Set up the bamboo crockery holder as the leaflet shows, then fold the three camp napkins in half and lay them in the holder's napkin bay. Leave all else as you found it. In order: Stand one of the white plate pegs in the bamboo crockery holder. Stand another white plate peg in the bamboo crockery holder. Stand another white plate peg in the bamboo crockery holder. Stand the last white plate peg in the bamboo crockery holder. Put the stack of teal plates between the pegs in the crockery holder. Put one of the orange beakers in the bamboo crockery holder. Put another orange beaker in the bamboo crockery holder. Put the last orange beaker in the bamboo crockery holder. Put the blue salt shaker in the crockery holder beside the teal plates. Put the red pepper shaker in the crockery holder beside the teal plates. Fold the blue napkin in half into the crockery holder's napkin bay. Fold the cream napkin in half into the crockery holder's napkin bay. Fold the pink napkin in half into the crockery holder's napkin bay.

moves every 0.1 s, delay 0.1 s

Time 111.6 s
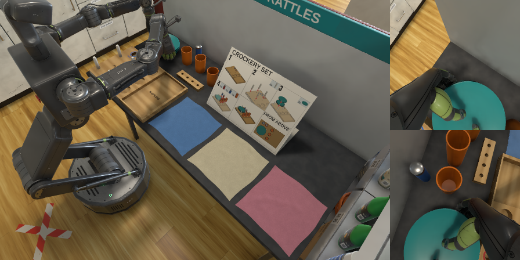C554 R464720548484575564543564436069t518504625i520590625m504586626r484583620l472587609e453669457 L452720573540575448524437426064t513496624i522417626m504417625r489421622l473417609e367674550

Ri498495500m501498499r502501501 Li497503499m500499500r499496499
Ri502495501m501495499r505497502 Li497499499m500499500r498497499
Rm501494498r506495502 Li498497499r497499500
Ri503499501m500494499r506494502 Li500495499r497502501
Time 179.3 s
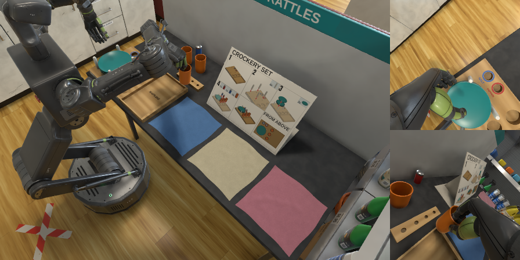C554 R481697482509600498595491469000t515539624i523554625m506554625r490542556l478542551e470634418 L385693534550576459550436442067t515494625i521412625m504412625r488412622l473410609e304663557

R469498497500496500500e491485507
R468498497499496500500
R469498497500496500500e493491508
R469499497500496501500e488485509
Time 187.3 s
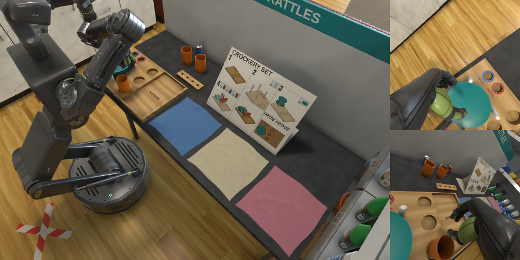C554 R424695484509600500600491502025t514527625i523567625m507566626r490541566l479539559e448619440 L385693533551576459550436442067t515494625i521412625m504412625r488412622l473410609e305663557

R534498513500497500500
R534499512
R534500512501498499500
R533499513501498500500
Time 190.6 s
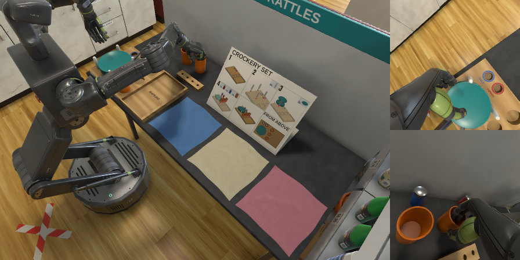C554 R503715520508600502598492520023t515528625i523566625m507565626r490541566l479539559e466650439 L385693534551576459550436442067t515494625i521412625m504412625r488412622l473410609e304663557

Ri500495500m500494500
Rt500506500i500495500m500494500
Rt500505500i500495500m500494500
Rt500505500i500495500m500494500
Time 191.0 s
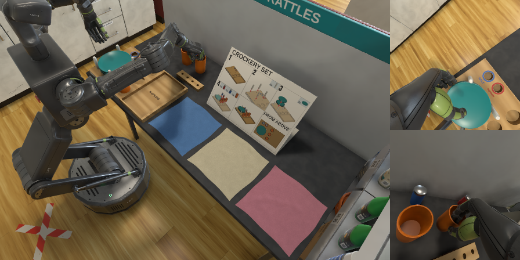C554 R503715519508600502598492520009t515535625i523560626m507558626r490541566l479539559e466649438 L385693534551576459550436442067t515494625i521412625m504412625r488412622l473410609e304663557

Rt500506500i500494500m500494500
Rt500501499i500494500m500498499
Ri500494500
Rt500510496i500497498m499495497
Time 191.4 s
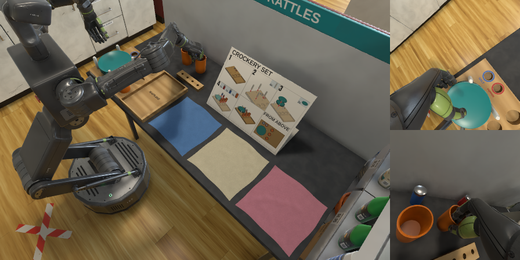C554 R503715519508600502598492520003t515537625i524554626m507555626r490541566l479539559e466649438 L385693534551576459550436442067t515494625i521412625m504412625r488412622l473410609e304663557

Rt501518494i499496497m499492496r500500497l501500498
Rm499492497
Rt501515495r500500497l501500497
Rt501514496r500500497l501500497
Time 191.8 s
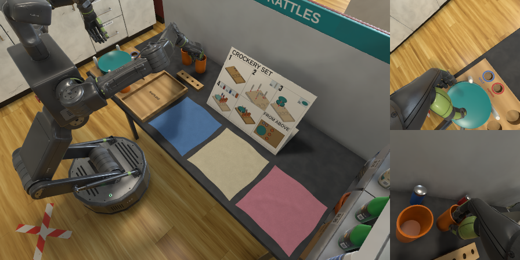C554 R503715519508600502598492520000t516540624i524555625m507555626r490540563l479539557e466649438 L385693534551576459550436442067t515494625i521412625m504412625r488412622l473410609e304663557

Ri498494498m499491496
Rr500500497l500500498
R499498498r500500497l500500498
R499496498
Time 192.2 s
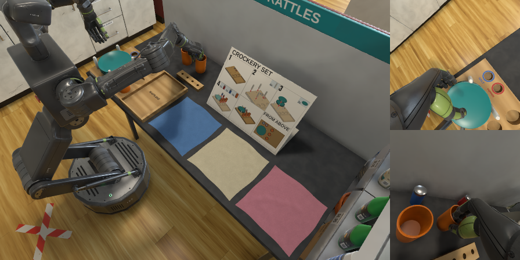C554 R503714519508600502598492520000t516540625i523555626m507554626r490540560l479539554e466649438 L385693534551576459550436442067t515494625i521412625m504412625r488412622l473410609e304663557

R500492498t501514495r500501497l500501498
R500487498
R499484498t501515495i499493497
R498480498r499501499l500501499
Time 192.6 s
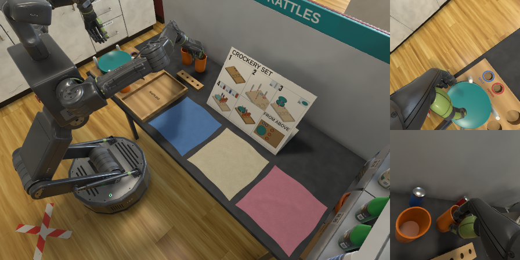C554 R503710519508600502598491520000t516540625i523555626m507554626r491541557l479540552e466647438 L385693534551576459550436442067t515494625i521412625m504412625r488412622l473410609e304663557

R497477498t501515494
R491476496t501516494m499490495r499501499l500501499
R483479494i499492497r500501499l500501499
R476483492500501500500
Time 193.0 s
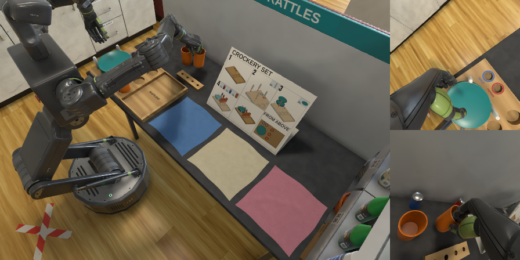C554 R499701518508600502598491520000t516540625i523555625m507554626r490542556l478541551e466641435 L385693534551576459550436442067t515494625i521412625m504412625r488412622l473410609e304663557

R473488491
R471493490500502500500r500501500
R471495490500503500500t501517494m499489495
R470496490t501518493i498491497
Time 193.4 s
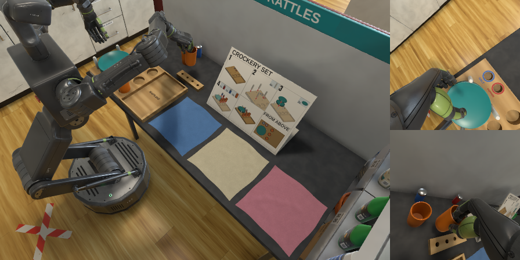C554 R487698514509600502598491517000t516540625i524555625m507554626r490543556l478542551e465636433 L385693534551576459550436442067t515494625i521412625m504412625r488412622l473410609e304663557

R470496490499502501500m499489494
R470497490499502501500
R470498491500502500500
R470499491500502500500
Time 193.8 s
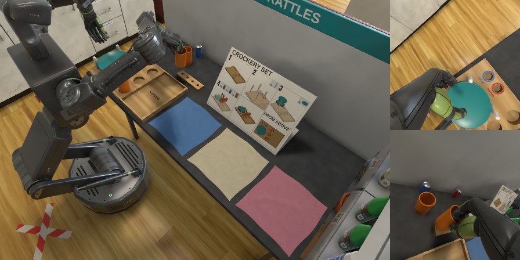C554 R474697510509600502599491514000t516540625i524554626m507554626r490543556l478542551e464633433 L385693534551576459550436442067t515494625i521412625m504412625r488412622l473410609e304663557

R471499490500502500500
R471498490500502500500
R470498490
R470499490499502501500e492492507
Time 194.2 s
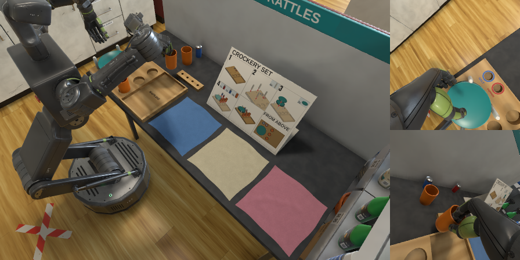C554 R461697506509600502599491512000t516540625i524554626m507554626r490543556l478542551e461631434 L385693534551576459550436442067t515494625i521412625m504412625r488412622l473410609e304663557

R470500490e491492508
R470499490500502500500
R470500490500502500500
R471500490500503500500
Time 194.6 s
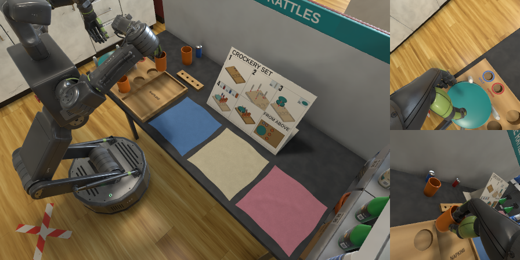C554 R448697502509600501599491508000t516540625i524554626m507554626r490543556l478542551e458628437 L385693534551576459550436442067t515494625i521412625m504412625r488412622l473410609e304663557

R470500490
R470501490
R471502490500501501500
R471504490
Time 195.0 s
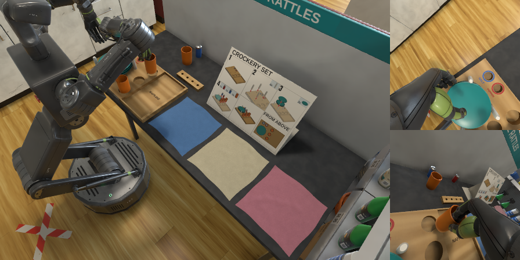C554 R436698498509600501599491506000t516540625i524554626m507554626r490543556l478542551e454626442 L385693534551576459550436442067t515494625i521412625m504412625r488412622l473410609e304663557

R472505490
R475507490
R479508491
R483507493
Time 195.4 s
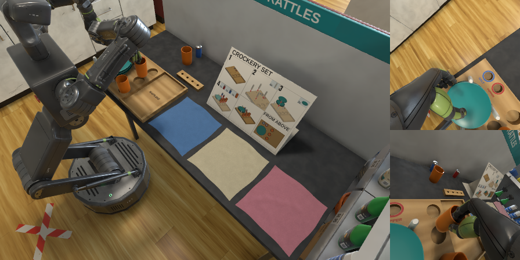C554 R425701494508600501599492506000t516540625i524554626m507554626r490543556l478542551e450627447 L385693534551576459550436442067t515494625i521412625m504412625r488412622l473410609e305663557

R486506494
R489504495
R492502495e498506506
R496501497e500506504
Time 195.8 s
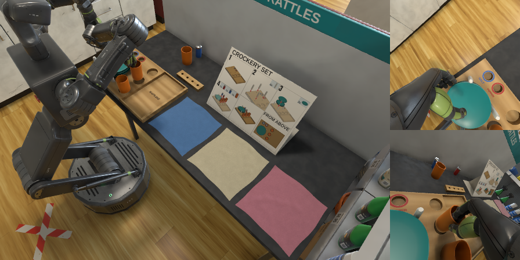C554 R420704492508600501599492506000t516540625i524554626m507554626r490543556l478542551e448628450 L385693534551576459550436442067t515494625i521412625m504412625r488412622l473410609e305663557

Re500503502
hold
hold
R500499498500500499500
Re501506502
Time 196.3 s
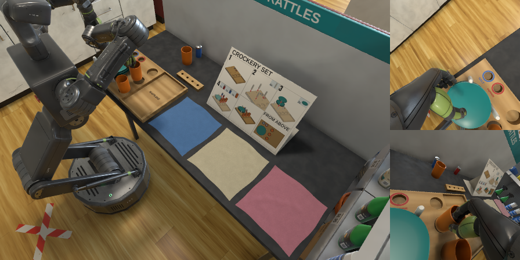C554 R420704492508600501599492506000t516540625i524554626m507554626r490543556l478542551e448629450 L385693534551576459550436442067t515494625i521412625m504412625r488412622l473410609e305663557

R501501498499500499500e503510503
R502502499498500498500e504511504
R502502499498500498500e502511505
R501503498499500498500e502511505
